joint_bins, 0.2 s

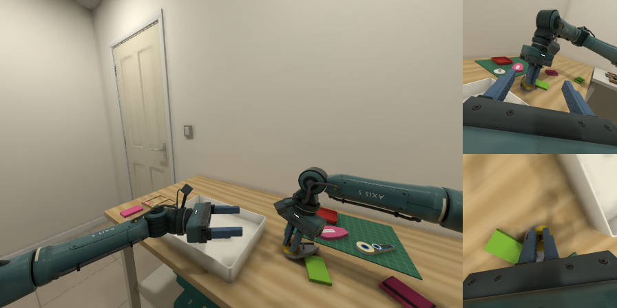R joints 109 54 -103 99 -75 79 -74, 487 -234 41, 9 18 -98, 88 45 16, 13. L joints 81 30 -86 86 -6 40 -91, 490 -74 135, -10 -99 1, -99 10 1, 85. Torso joints 265. Base. Camera 122 -12 389, 97 -13 -19, -13 -99 0

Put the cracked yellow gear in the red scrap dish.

129 127 129 126 130 131 127 24 128 128 128 128 128 128 128 197 128 128 128 128
